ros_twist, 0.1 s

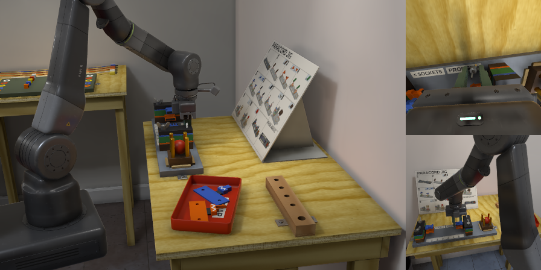R 488 103 854, 0 0 -100, -31 -95 0, 26. Base. Camera -15 -1214 1395, 36 86 -36, 92 -40 -2

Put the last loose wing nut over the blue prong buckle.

twist: {linear: {x: 0.000, y: 0.000, z: 0.000}, angular: {x: 0.00, y: 0.00, z: 0.00}}
gripper: {position: 0.000}
cmd_vel: {linear: {x: 0.000, y: 0.000}, angular: {z: 0.00}}
